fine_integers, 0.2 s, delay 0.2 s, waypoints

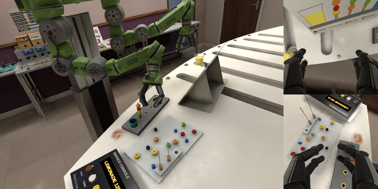R 501 -106 150, 13 -53 -84, -96 -27 1, 36, tips 18 -26 147, 18 26 146, -18 26 146, -18 -26 146. L 448 443 241, 0 0 -100, -28 -96 0, 126, tips 18 74 147, 18 -74 147, -18 -74 147, -18 74 147. Base. Camera 881 -604 595, -55 65 -52, 80 58 -14
50085,-10635,14957,21601,-16391,6300,3585,1843,-2593,14662,1842,2592,14644,-1842,2588,14647,-1842,-2577,14631,44829,44264,24092,-31085,4430,-18,12610,1842,7400,14657,1842,-7408,14653,-1842,-7408,14653,-1842,7408,14653,0,0,0

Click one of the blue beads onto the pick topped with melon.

58835,-10286,10113,21786,-16331,6501,3536,1843,-2529,14681,1842,2595,14639,-1842,2563,14576,-1842,-2518,14559,44778,44199,24090,-31108,4264,-51,12610,1842,7401,14657,1842,-7408,14653,-1842,-7408,14653,-1842,7408,14653,20,23,4
